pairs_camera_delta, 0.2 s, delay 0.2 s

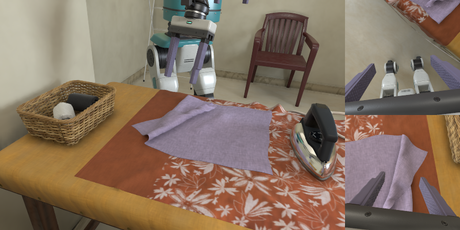R 24 -117 742, -24 95 20, -81 -31 50, 80. L 229 -443 949, -4 88 48, -89 18 -41, 128. Camera 409, 4 -88 -48

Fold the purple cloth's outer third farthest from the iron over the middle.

R: position x=-82 y=-10 z=-46 rotation rx=-0.1 ry=+7.0 rz=+4.0 | L: position x=+0 y=+0 z=+0
